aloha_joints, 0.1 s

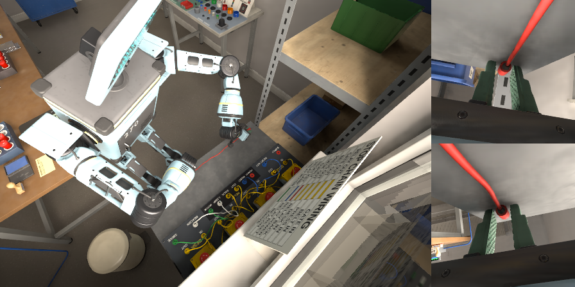R joints 103 10 -125 103 95 -100 31, 286 -176 16, -30 -70 -65, 92 -40 0, 20. L joints 106 33 -125 96 45 -93 -34, 515 344 16, 30 70 -65, -91 40 1, 20. Torso joints 429. Base. Camera 645 -311 983, -23 44 -87, 90 44 -1
[1.846, 0.578, -2.174, 1.681, 0.779, -1.621, -0.589, 0.19, 1.798, 0.177, -2.176, 1.804, 1.661, -1.751, 0.541, 0.18, 0.429, 0.000, 0.000, 0.000]

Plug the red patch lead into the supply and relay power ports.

[1.841, 0.576, -2.175, 1.672, 0.776, -1.614, -0.591, 0.19, 1.795, 0.178, -2.177, 1.800, 1.659, -1.750, 0.537, 0.18, 0.429, 0.000, 0.000, 0.000]
